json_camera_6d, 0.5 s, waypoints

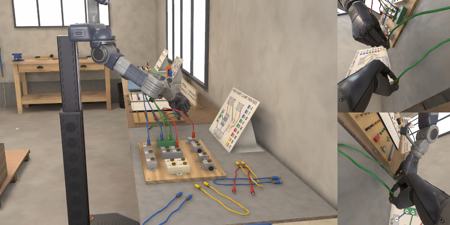R 62 9 2210, 46 85 25, 7 -31 95, 1, tips 13 36 124, 17 59 126, 6 45 62, -10 43 56, -22 42 51. L 109 14 2337, 47 85 23, -17 -17 97, 1, tips 13 -35 125, 16 -59 126, 6 -43 70, -9 -40 62, -21 -39 56. Base. Camera 1524, -1 -97 -25
{"right": {"position": [0.062, 0.009, 2.210], "rotation": [-0.884, 0.421, 0.204, 0.071, -0.312, 0.948], "gripper": 0.001, "thumb": [0.013, 0.036, 0.124], "index": [0.017, 0.059, 0.126], "middle": [0.006, 0.045, 0.062], "ring": [-0.010, 0.043, 0.056], "little": [-0.022, 0.042, 0.051]}, "left": {"position": [0.109, 0.014, 2.337], "rotation": [-0.866, 0.496, -0.065, -0.171, -0.171, 0.970], "gripper": 0.001, "thumb": [0.013, -0.035, 0.125], "index": [0.016, -0.059, 0.126], "middle": [0.006, -0.043, 0.070], "ring": [-0.009, -0.040, 0.062], "little": [-0.021, -0.039, 0.056]}, "base": [0.000, 0.000, 0.000]}

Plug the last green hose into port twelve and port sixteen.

{"right": {"position": [-0.009, -0.088, 2.203], "rotation": [-0.987, -0.161, 0.029, 0.074, -0.280, 0.957], "gripper": 0.000, "thumb": [0.021, 0.070, 0.107], "index": [0.022, 0.025, 0.107], "middle": [0.006, 0.045, 0.062], "ring": [-0.010, 0.043, 0.056], "little": [-0.022, 0.042, 0.050]}, "left": {"position": [0.086, -0.094, 2.316], "rotation": [-0.899, 0.225, -0.375, -0.414, -0.167, 0.895], "gripper": 0.000, "thumb": [0.015, -0.054, 0.118], "index": [0.019, -0.040, 0.119], "middle": [0.006, -0.043, 0.066], "ring": [-0.010, -0.040, 0.058], "little": [-0.021, -0.040, 0.053]}, "base": [0.000, 0.000, 0.000]}
